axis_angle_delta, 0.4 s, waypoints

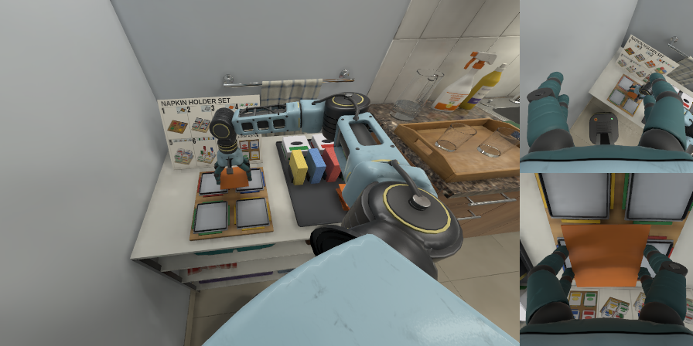R 487 -255 110, -1 -1 -100, 55 84 -1, 97, tips 19 -57 132, 19 56 132, -19 56 132, -19 -57 132. L 445 30 709, 64 -7 -77, -4 -100 6, 112, tips 19 66 131, 19 -66 131, -19 -66 131, -19 66 131. Base. Head -41 49. Camera 112 -53 601, 49 -43 -75, -66 -75 0

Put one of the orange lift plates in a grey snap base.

right position: 8.7 4.4 -3.4; rotation: 0.35 -0.51 -0.79 1.7; gripper: 8.3; thumb: 0.0 1.0 0.2; index: 0.0 -1.6 0.2; middle: 0.0 -1.5 0.2; ring: 0.0 1.6 0.2
left position: 0.0 0.0 0.0; rotation: -0.67 0.57 -0.48 0.1
base: 0.0 0.0 0.0
